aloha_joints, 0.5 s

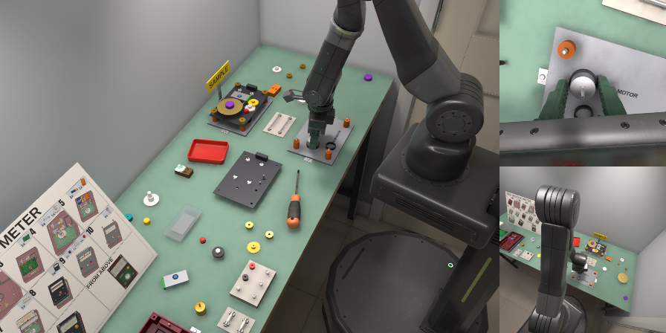R joints -20 44 120 5 12 -15, 389 52 31, 7 4 -100, 50 -87 0, 39. Torso joints 492. Base. Camera -84 888 947, 45 -51 -73, -79 -61 -5
[-0.341, 0.771, 2.094, 0.082, 0.201, -0.264, 0.36, 0.492, 0.000, 0.000, 0.000]

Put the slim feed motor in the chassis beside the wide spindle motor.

[-0.352, 0.650, 2.100, 0.050, 0.315, -0.220, 0.36, 0.492, 0.000, 0.000, 0.000]
